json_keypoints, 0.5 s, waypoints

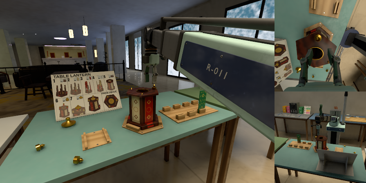R 677 -145 244, 0 2 -100, -98 -20 0, 46. Camera 102 209 365, 87 -42 -26, -43 -90 -2
{"arm": {"points": [677.4, -147.3, 364.0, 709.5, -138.9, 244.1, 644.9, -152.0, 244.0]}}

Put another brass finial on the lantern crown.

{"arm": {"points": [622.2, -28.0, 357.5, 655.3, -18.0, 237.9, 589.4, -14.9, 238.1]}}
